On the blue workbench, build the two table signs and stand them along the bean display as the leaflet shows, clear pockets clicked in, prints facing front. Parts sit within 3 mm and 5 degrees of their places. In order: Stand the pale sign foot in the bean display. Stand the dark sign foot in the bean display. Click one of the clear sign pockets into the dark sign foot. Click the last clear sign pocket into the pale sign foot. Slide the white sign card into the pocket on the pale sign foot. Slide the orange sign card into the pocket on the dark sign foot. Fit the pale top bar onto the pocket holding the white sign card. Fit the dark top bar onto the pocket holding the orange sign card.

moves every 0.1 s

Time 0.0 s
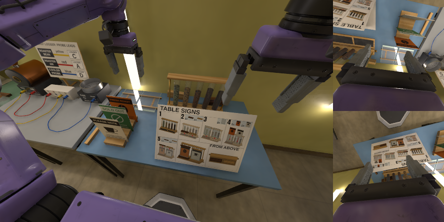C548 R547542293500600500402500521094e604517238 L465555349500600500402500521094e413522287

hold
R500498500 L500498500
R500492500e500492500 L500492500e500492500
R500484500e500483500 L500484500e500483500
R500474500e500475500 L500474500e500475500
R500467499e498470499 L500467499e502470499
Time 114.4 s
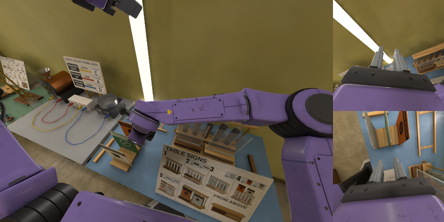C548 R469606307467592520537492593030e572544286 L482505338534540585565556448030e398536289

R424507496500498517500
R426510496501498516500
R430515496500498516500
R447525497501498512500
R467533498501499508500
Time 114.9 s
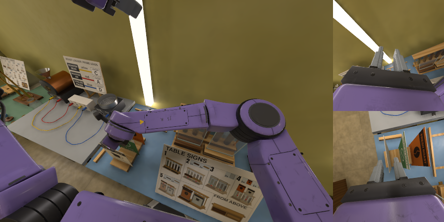C548 R443612305450584519535499594030e555555290 L482505338534540585565556448030e399536289

R485535499
R495531500
R499522500
R500513500
hold
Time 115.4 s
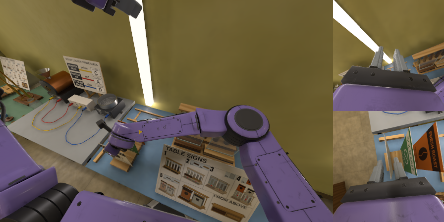C548 R440622305448583520535499594030e551561292 L482505338534540585565556448030e398536289

hold
hold
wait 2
R501507502499500501500
R501514503498500501500
R502519503
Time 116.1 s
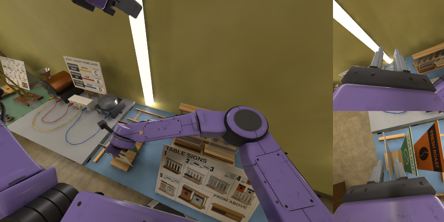C548 R440624306447583519535500594030e552562292 L482505338534540585565556448030e398536289

R501519502
R501513501
R500507500
hold
hold
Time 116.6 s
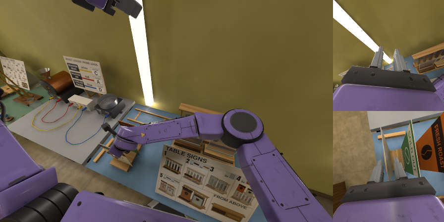C548 R440629306447583518535501594030e552565292 L482505338534540585565556448030e398536289

hold
R500500500499500500470
hold
hold
R500500500500500500500
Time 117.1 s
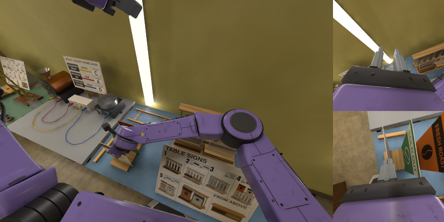C548 R440629306447583518535502594000e551566292 L482505338534540585565556448030e398536289

R500495500
R500488500
R500479500
R501475500
R501478499
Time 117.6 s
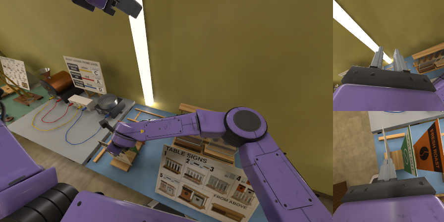C548 R441623306447583518535502594000e552563292 L482505338534540585565556448030e398536289

R500486499
hold
hold
R500499500
hold
R501497500
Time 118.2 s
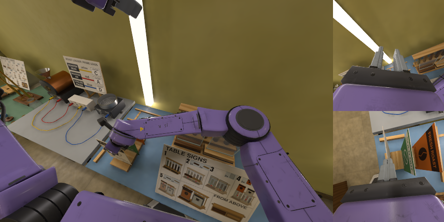C548 R440621306447583518535502594000e552562292 L482505338534540585565556448030e398536289

R501485500
R501470500
R507454500
R515444500499501500500
R530444500497502501500
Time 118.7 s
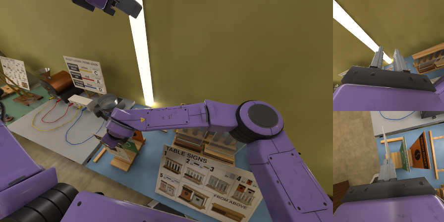C548 R443606306447583518535502594000e555556291 L482505338534540585565556448030e398536289

R543448499496503501500
R553454499495504501500e551479492
R557456499495504500500
R558458499494505500500
R558458499494505500500
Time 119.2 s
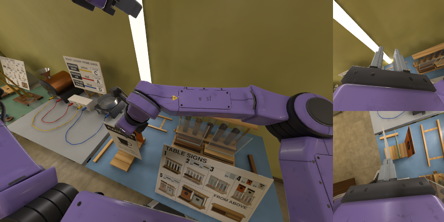C548 R464588306447583516541509591000e574548288 L482505338534540585565556448030e398536289

R558459499494505500500
R559459499494504500500
R559459499494504500500
R559459499494504501500
R559459499494504501500
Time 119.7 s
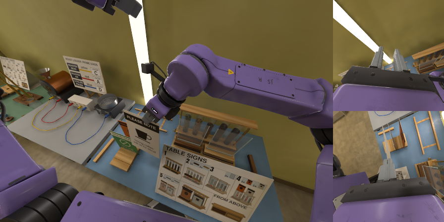C548 R487571306447584512546516587000e593545280 L482505338534540585565556448030e398536289

R559459499495504500500
R559459499495504500500
R560460499495504500500
R562464501496504500500
R564468502497503500500
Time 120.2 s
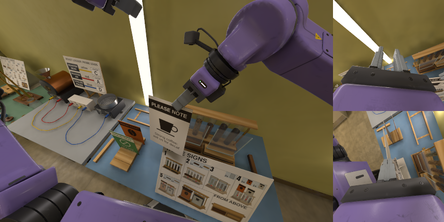C548 R511555306447584510551522583000e608543268 L482505338534540585565556448030e398536289

R566474505499501500500
R568480506500499499500
R570488508502497499500
R571495510504496499500
R571501512506495499500
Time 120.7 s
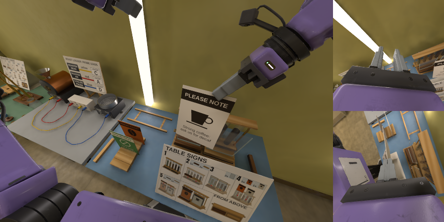C548 R538549309447584511549519585000e620546256 L482505338534540585565556448030e398536289

R571505513507494498500
R571508514507494498500
R571509514507493498500
R571510514508493498500
R571510514508493498500
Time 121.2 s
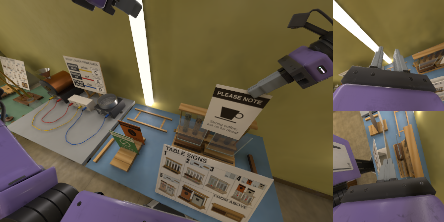C548 R566551314447584515541509591000e628552245 L482505338534540585565556448030e398536289

R571510513508494498500
R569511513507494498500
R555515510506495499500
R537519507
R519518504
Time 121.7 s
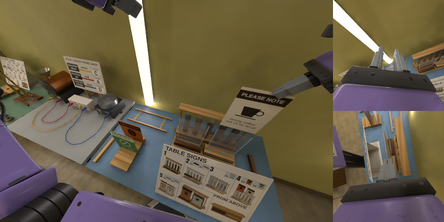C548 R588557318447583519534501594000e631556238 L482505338534540585565556448030e398536289

R508512502
R502506501
hold
hold
hold
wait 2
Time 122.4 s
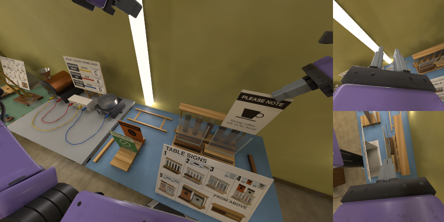C548 R590559318447583519534501594000e631557237 L482505338534540585565556448030e398536289

R500511499501499499500
R500520499
R500521499
R501514499
hold
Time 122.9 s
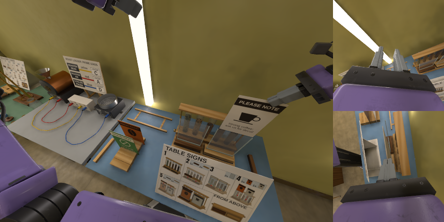C548 R590565318448583519533499594000e632559235 L482505338534540585565556448030e398536289

R500502500
hold
hold
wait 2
R499500499
R497500498
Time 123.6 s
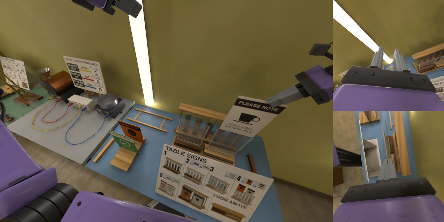C548 R590565318448583519533499594000e632560235 L482505338534540585565556448030e398536289

R497501498
R498504498
R499506499
R499507500
R500507500
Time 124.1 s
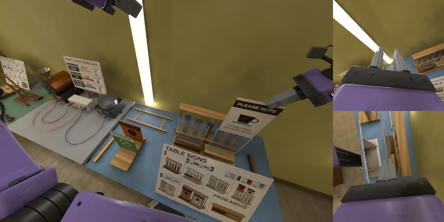C548 R589567318448583519533499594000e633560234 L482505338534540585565556448030e398536289

R500507500
hold
hold
hold
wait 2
R500512500
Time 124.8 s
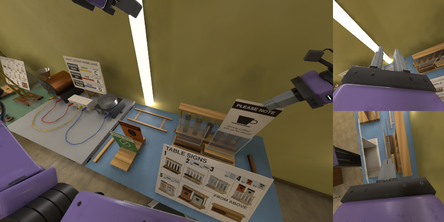C548 R589569318448583519533499594000e633561234 L482505338534540585565556448030e398536289

R500526500
R500542500
R500552500
R500559500
R499561499
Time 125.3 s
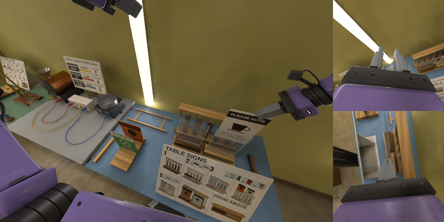C548 R589584318448583519533499594000e634566230 L482505338534540585565556448030e398536289

R499561499
R499560499
R500555500
R500549500
R499537499
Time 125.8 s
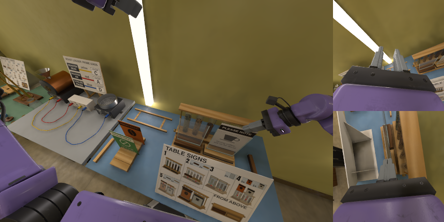C548 R589607318448583519533499594000e635571226 L482505338534540585565556448030e398536289

R499526499
R499514499
hold
hold
hold
